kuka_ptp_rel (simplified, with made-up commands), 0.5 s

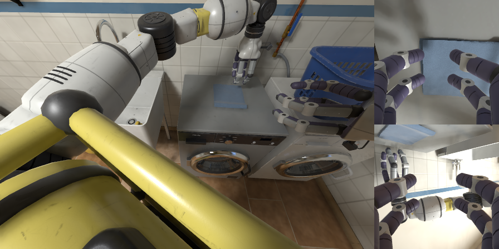R joints 70 58 -59 127 -81 36 81, 618 -70 1108, 29 91 -31, -95 31 0, 79, tips 29 -53 235, 29 52 235, -29 52 235, -29 -52 235. L joints 100 11 -94 47 -83 91 -117, 950 169 953, 9 -2 -100, -89 -46 -7, 50, tips 29 38 234, 29 -38 235, -29 -38 235, -29 38 234. Torso joints 536. Camera 134 42 1395, 52 34 -78, 55 -84 0

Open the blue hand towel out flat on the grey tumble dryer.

R: PTP_REL {A1 0.02, A2 0.02, A3 0.00, A4 0.05, A5 -0.04, A6 -0.01, A7 0.06}
R: GRIP(79.1)
L: PTP_REL {A1 -3.76, A2 -2.27, A3 -0.80, A4 -4.31, A5 -0.04, A6 0.03, A7 -2.17}
L: GRIP(50.4)
